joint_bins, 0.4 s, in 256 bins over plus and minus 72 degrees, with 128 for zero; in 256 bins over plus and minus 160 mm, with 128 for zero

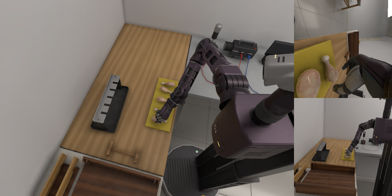R joints 1 79 -57 129 -25 -18 20, 333 -208 939, 66 -10 -74, 15 99 0, 30, tips 13 10 105, 13 69 105, 5 37 63, -8 34 56, -18 33 51. Torso joints 806. Base. Camera 401 222 1856, -1 -52 -85, -100 0 1

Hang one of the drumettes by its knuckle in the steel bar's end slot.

127 122 128 119 122 132 130 96 128 128 128 128 128 128 128 128 128 128 128 128 128 128 128 128 128 128 128
